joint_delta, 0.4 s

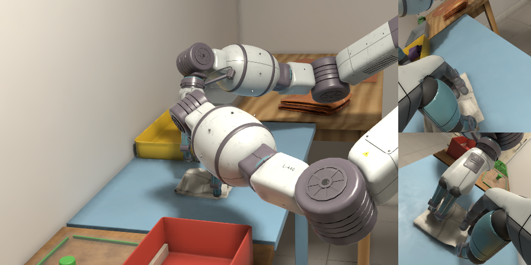R joints 73 33 -39 90 79 -84 -46, 745 -116 69, 0 -1 -100, 11 99 -1, 26, tips 21 35 153, 30 81 154, 6 81 155. L joints 79 29 -59 93 84 -74 -48, 675 -21 22, 0 0 -100, 15 99 0, 50, tips 21 -23 153, 30 -92 155, 6 -94 154. Torso joints 439. Base. Camera 489 1359 645, 16 -93 -33, -99 -14 -6

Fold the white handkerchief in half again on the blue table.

R500500500499500500500500t500500501i500501500m500500500 L499501499498499500497509t500503500i501491500m500496500 B500500500
